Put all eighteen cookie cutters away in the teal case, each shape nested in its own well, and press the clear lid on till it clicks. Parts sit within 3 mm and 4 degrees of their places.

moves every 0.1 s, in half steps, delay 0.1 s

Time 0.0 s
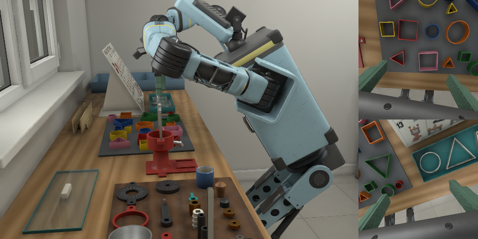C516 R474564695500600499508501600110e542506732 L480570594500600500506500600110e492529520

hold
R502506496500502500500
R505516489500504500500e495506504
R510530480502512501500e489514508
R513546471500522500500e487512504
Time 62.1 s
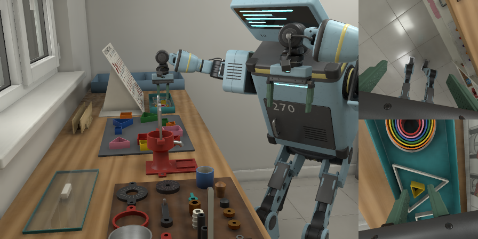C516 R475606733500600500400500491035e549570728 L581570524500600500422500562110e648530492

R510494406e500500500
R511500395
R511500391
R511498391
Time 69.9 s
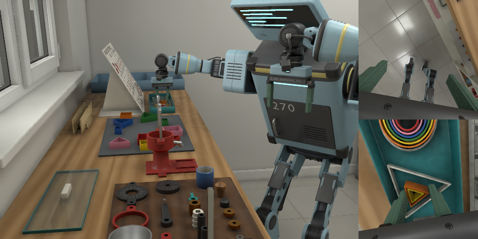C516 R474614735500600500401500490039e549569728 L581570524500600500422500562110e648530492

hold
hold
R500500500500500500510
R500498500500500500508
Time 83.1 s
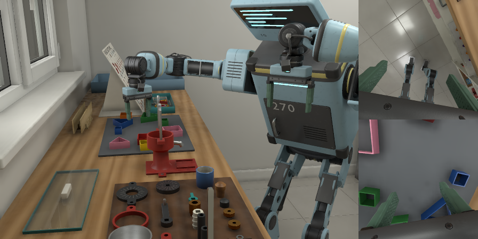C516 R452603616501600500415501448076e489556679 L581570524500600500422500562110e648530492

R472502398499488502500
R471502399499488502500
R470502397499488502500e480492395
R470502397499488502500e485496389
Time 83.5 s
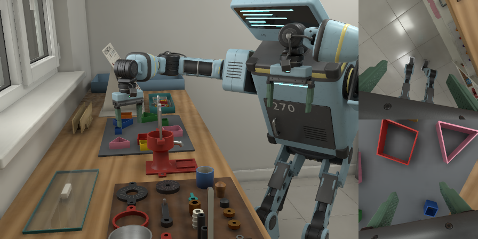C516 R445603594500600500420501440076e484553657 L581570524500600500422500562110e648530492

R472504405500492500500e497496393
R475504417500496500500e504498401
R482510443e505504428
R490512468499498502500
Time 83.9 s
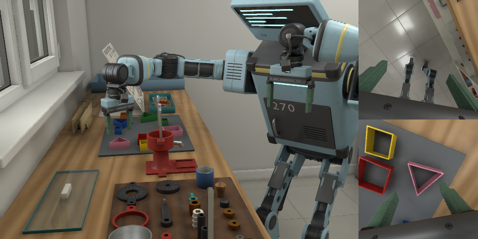C516 R440604574501600501423501436076e484553635 L581571524500600500422500562110e648530492

R495508488
hold
hold
hold
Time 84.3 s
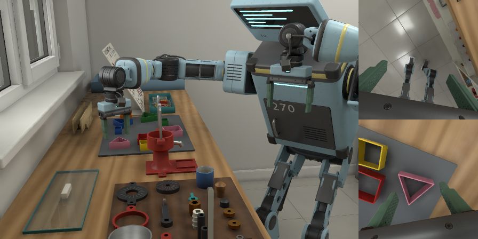C516 R439606572500600500424500435076e484553634 L581570524500600500422500562110e648530492

R498508499
R498518499
R501524498
R501524498
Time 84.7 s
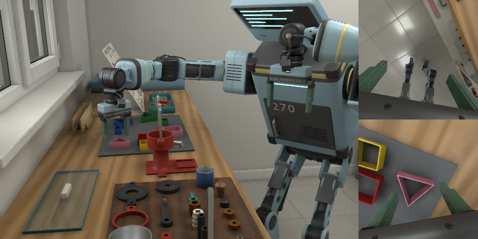C516 R439608572500600500424500435076e484554633 L581570524500600500422500562110e648530492

R500522500
R500518500
R500510500
hold
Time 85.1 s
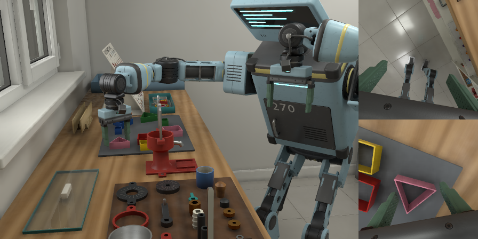C516 R439613572500600500424500436076e484556633 L581570524500600500422500562110e648530492

hold
R499500502500498500484
hold
R500500500
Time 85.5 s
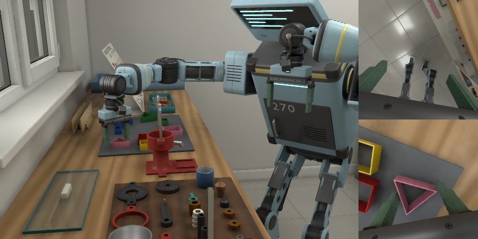C516 R439613572500600500424500435064e484556634 L581570524500600500422500562110e648530492

hold
R500498500
R500486500500500500495
R499472502
R502452510
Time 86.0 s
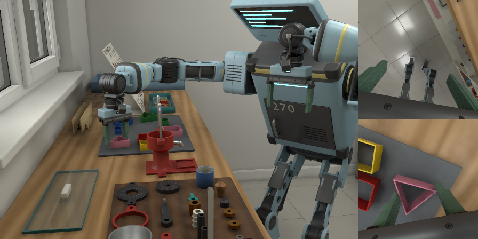C516 R439610572500600500424500435064e484555634 L581570524500600500422500562110e648530492

R506440523500502500500
R511452553500504500500
R519474582500506500500
R524488598501510498500e501506611
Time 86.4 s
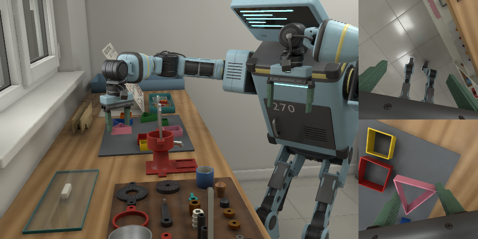C516 R441600582499600500422499437064e483550647 L581570524500600500422500562110e648530492

R527492606501512498500e508514612
R528492607501512498500e516516609
R528492607501512498500
R531492606500514500500
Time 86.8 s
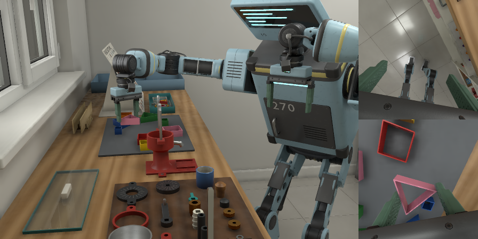C516 R448598608500600500416500445064e486553671 L581570524500600500422500562110e648530492

R531494606500514500500
R533492607501512498500
R533492607501512498500
R531494606501512498500
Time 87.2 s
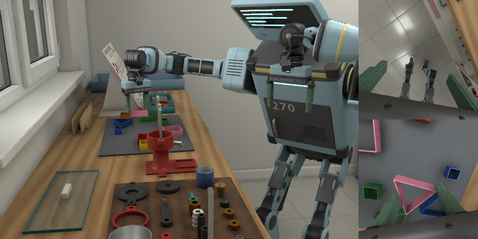C516 R455596631500600500411499454064e496558691 L581570524500600500422500562110e648530492

R531494606501512498500
R531492606501514498500e557530572
R531492606500514500500e563528566
R531492606501512498500e564524560
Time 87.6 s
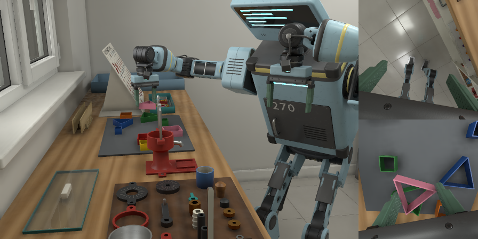C516 R462595654500600499407499463064e508565707 L581570524500600500422500562110e648530492

R529492605501512498500e565518553
R527494606503512499500e571502554
R526494608502512501500e572496548
R524498607500512500500e569504540
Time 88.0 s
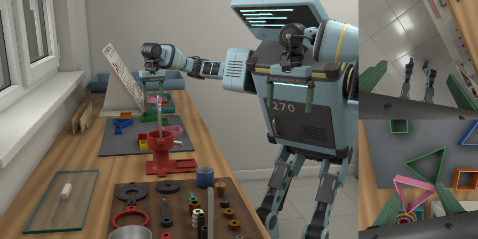C516 R467593675500600500405500470064e524567719 L581570524500600500422500562110e648530492

R519506607500514500500e568506535
R517512608500514500500e569490531 Le500500500
R515514607500512500500e565488527
R510514607502512501500e555496519
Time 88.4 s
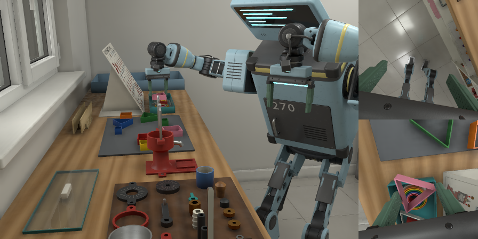C516 R472595698500600499402500480064e539566726 L581570524500600500422500562110e648530492

R507516609502512501500e545500514
R503516607501512498500
R502518606500512500500
R499520598502508501500
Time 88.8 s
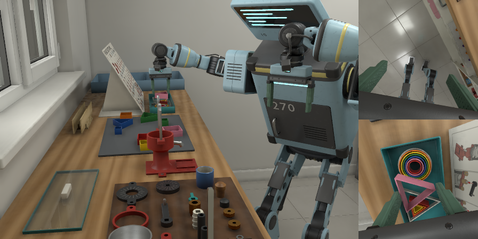C516 R473599722500600499401500489064e546566728 L581570524500600500422500562110e648530492

R498522587502506501500
R498524557
R499524529
R497514510
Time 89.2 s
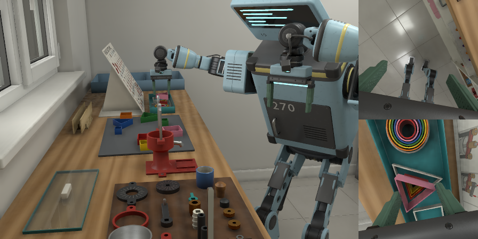C516 R473604735500600500400500491064e547567728 L581570524500600500422500562110e648530492

R499504502
hold
hold
R501506498
R501514498500498500500
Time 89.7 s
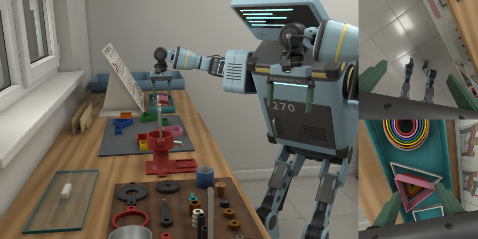C516 R473605735500600500400500491064e547567728 L581570524500600500422500562110e648530492

R500518500
R498520499
R498520499
R500520500
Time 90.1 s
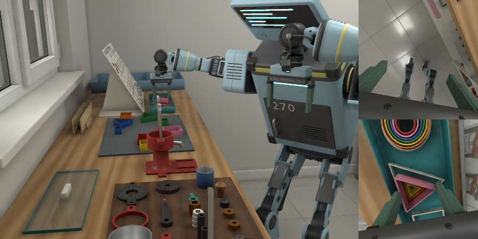C516 R473609735500600500400500490064e548569728 L581570524500600500422500562110e648530492

R500518500
R500516500
hold
hold
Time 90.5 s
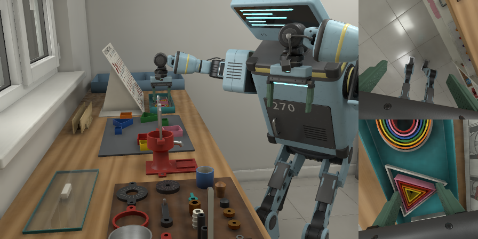C516 R473612735500600500400500490064e548570728 L581570524500600500422500562110e648530492

R500502500500500500510
R500502500500500500508
hold
hold
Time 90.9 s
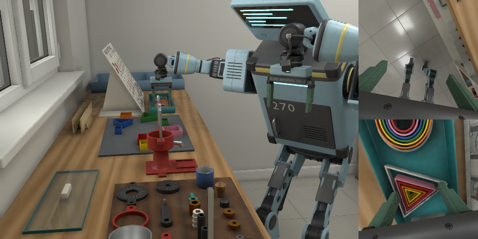C516 R473613735500600500400500490072e548570728 L581570524500600500422500562110e648530492

R500498500
R501488498
R501474494
R500462478500502500500
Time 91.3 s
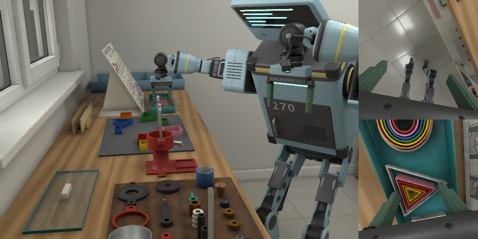C516 R473610735500600500400500490072e548569728 L581570524500600500422500562110e648530492

R501456458500504500517
R502460431500508500500
R500468408498514499500
R498474398498518499500
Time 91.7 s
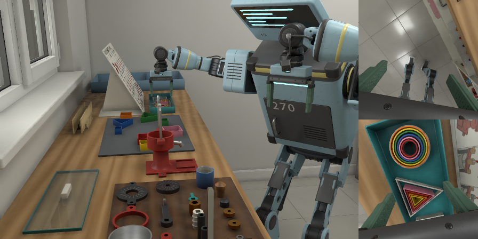C516 R473601721500600500400500497089e546568728 L581570524500600500422500562110e648530492

R494474398500518500500e472492493
R489474398501518498500
R486474396498516499500
R479474397498516499500
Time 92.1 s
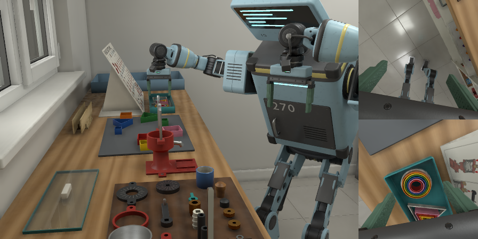C516 R470595695500600500401500512089e538566725 L581570524500600500422500562110e648530492

R472478400498518499500
R464488403498518499500
R457498404500518500500
R449512406500518500500e430484457
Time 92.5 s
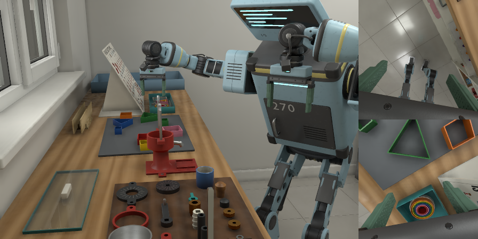C516 R463593677500600500403500524089e522564718 L581570524500600500422500562110e648530492

R444520413498516499500e433482452
R438524419498516499500e429490446
R433526421499518502500e432494440
R428524422499518502500e435490435
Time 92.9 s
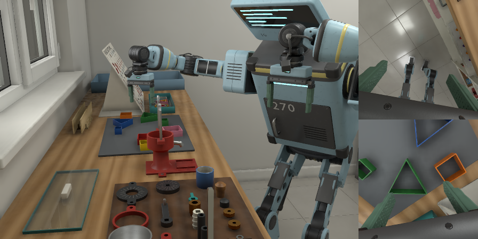C516 R450597658501600500407501536089e507561705 L581570524500600500422500562110e648530492

R429526428499516502500
R431524433499514502500
R439524444500510500500
R457522462
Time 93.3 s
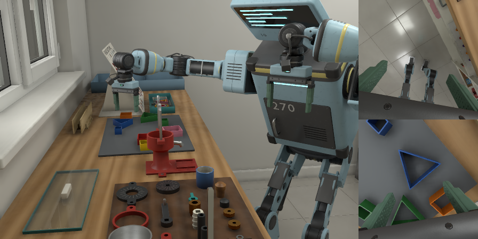C516 R435603643501600500411501546089e495559690 L581570524500600500422500562110e648530492

R474520480
R489512495501500503500
hold
R500500500
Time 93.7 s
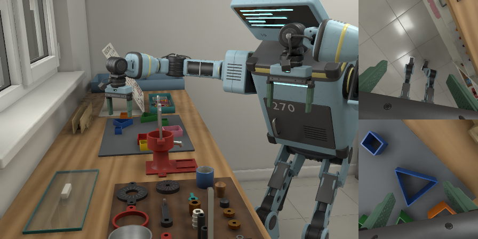C516 R432605641500600500411500546089e493559686 L581570524500600500422500562110e648530492

R500500500
R500502500
R497508501
R495516502
R496524500
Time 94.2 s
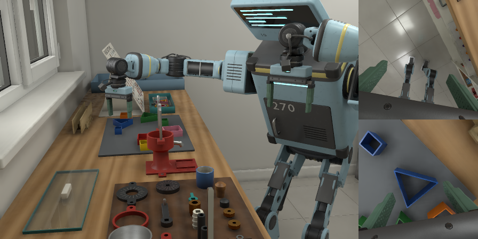C516 R431607641500600500411500546089e493559686 L581570524500600500422500562110e648530492

R496526498
R498524499498498499500
R500518500
R500510500500500500500
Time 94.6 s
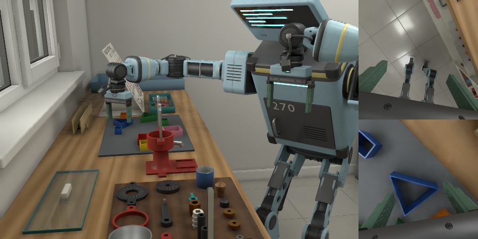C516 R431612641500600500411501546089e493560686 L581570524500600500422500562110e648530492

hold
R500500500
hold
R500500500500500500484
hold
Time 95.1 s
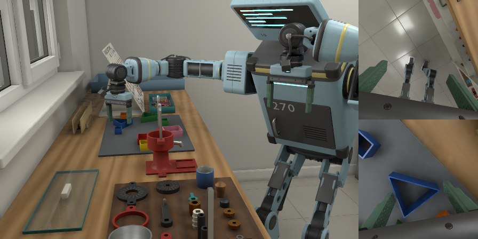C516 R431613641500600500411500546088e493560686 L581570524500600500422500562110e648530492

R500498500
R500486500
R502472501
R507452504500500500495
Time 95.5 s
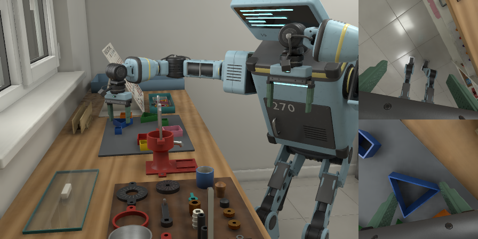C516 R431611641500600500411500546077e493559686 L581570524500600500422500562110e648530492

R515442510
R538456522500496500500
R560480536500492500500
R578494549500488500500
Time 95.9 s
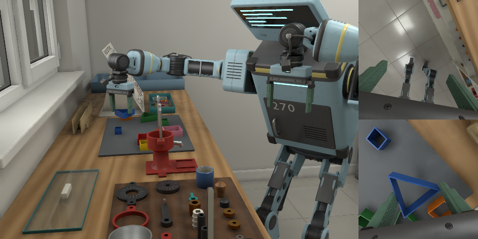C516 R439601645500600500410500543077e497559694 L581570524500600500422500562110e648530492

R588500556500484500500
R591502560501484498500
R591500565501484498500
R585500571501482498500e577524564
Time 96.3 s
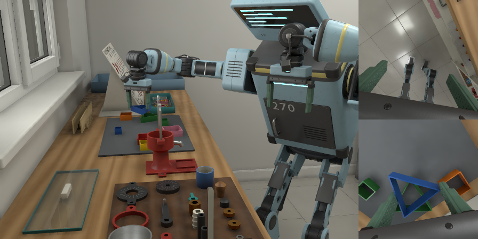C516 R458601658499600500405499532077e511565710 L581570524500600500422500562110e648530492

R579502579501482498500e585520562
R570502588501484498500e587520554
R560502594499484497500e592514549
R546500598501482498500e585508539
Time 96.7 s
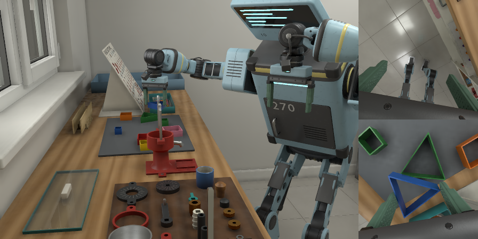C516 R473601676500600500402500520077e531569722 L581570524500600500422500562110e648530492

R533500602500484500500e580500532
R519502607500484500500e573484524
R508500607501484498500e560478519
R498498609503484499500
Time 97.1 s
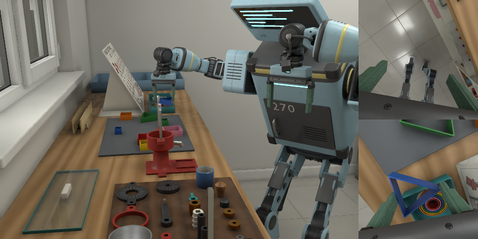C516 R478601696500600499400500509077e546567728 L581570524500600500422500562110e648530492

R489500609502484501500
R484500609502484501500
R479502606502484501500
R478506595502486501500
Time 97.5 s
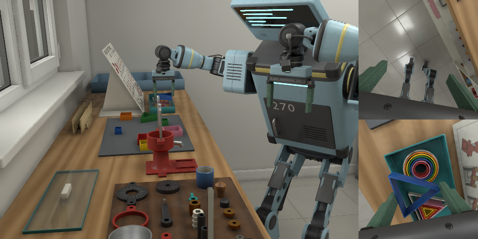C516 R475601723500600500400500495077e549566729 L581570524500600500422500562110e648530492

R479510579502492501500
R485516551502496501500
R493522523
R496516507
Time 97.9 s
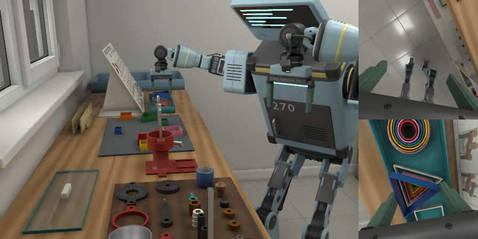C516 R473603735500600500400500491077e547566728 L581570524500600500422500562110e648530492

hold
hold
hold
R498508499
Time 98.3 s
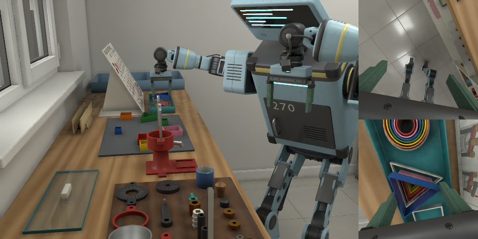C516 R472605735500600500400500491077e547566728 L581570524500600500422500562110e648530492

R498518499
R498522499
R501522498
R501522498
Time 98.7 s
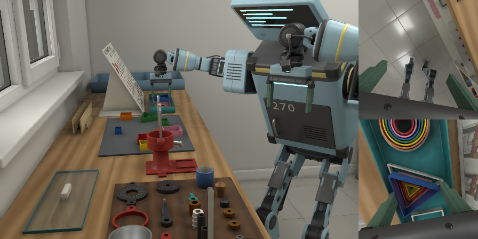C516 R472609735500600500400500491077e548568728 L581570524500600500422500562110e648530492

R500522500
R500520500
R500518500
hold
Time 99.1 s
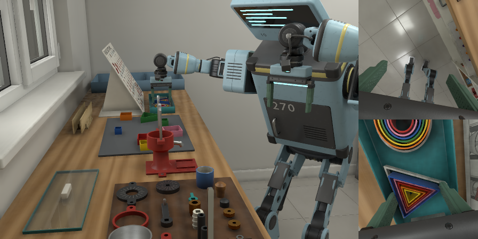C516 R472614735500600500400500491077e548569728 L581570524500600500422500562110e648530492

hold
R500502500
hold
R500502500500500500510
R500502500500500500508
hold
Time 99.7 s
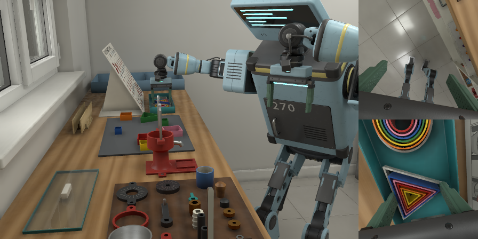C516 R472614735500600500400500491086e548569728 L581570524500600500422500562110e648530492

hold
R500498500
R500488500
R500474500
